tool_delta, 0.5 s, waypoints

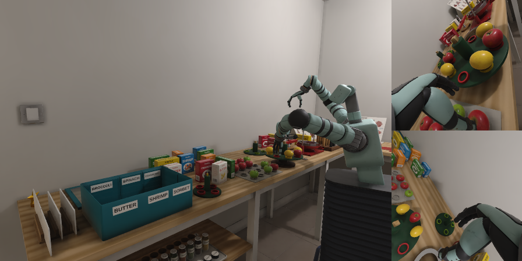R 718 66 1678, 0 100 0, -83 0 56, 55, tips 13 5 104, 18 73 105, 3 73 105. L 528 359 1442, 1 100 1, 1 1 -100, 62, tips 12 -2 105, 18 -77 106, 3 -77 106. Base. Camera 479, 0 15 99, 100 -1 0

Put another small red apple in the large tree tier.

R500500500500500500501t500500500i500500500m500500500 L481509534499499508501t500500500i500500500m500500500 B500500500
